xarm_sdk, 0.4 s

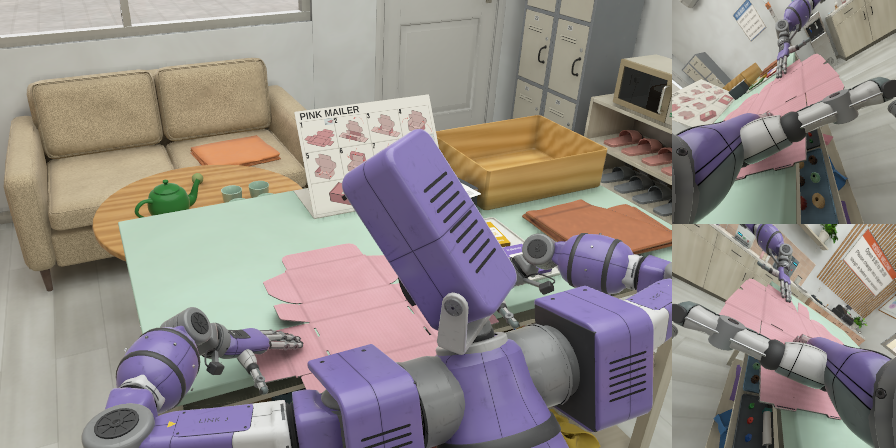R 468 -250 795, 7 15 -99, 36 92 17, 96, tips 122 1 31, 28 141 99, 5 152 103, -17 143 100. L 481 230 794, 6 -15 -99, -31 94 -16, 96, tips 122 -1 31, 27 -144 96, 5 -153 103, -16 -143 100. Base. Camera -485 450 1679, 81 -32 -48, -37 -93 -1
right.set_servo_cartesian([468.3, -249.8, 794.6, 170.4, 0.5, 158.3])
right.set_gripper_position(850)
right.move_thumb(121.7, 0.7, 31.2)
right.move_index(27.7, 141.0, 99.0)
right.move_middle(4.8, 152.0, 103.2)
right.move_ring(-17.2, 143.1, 100.2)
left.set_servo_cartesian([481.1, 230.3, 794.4, -170.5, 0.3, -161.6])
left.set_gripper_position(850)
left.move_thumb(122.1, -1.2, 31.5)
left.move_index(26.9, -144.2, 96.5)
left.move_middle(5.4, -152.7, 102.6)
left.move_ring(-16.4, -142.6, 100.4)
base.move(0.0, 0.0, 0.0)

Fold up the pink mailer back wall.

right.set_servo_cartesian([476.7, -241.8, 797.3, 171.9, 0.2, 159.7])
right.move_thumb(122.4, 0.8, 31.8)
right.move_index(26.5, 141.0, 99.0)
right.move_middle(2.5, 143.0, 112.3)
right.move_ring(-18.2, 146.6, 95.6)
left.set_servo_cartesian([477.2, 241.1, 797.6, -172.1, 0.2, -160.4])
left.move_thumb(122.0, -0.3, 30.9)
left.move_index(26.9, -143.2, 97.5)
left.move_middle(2.2, -141.9, 112.6)
left.move_ring(-19.7, -145.2, 96.7)
base.move(-0.1, -0.1, 0.0)
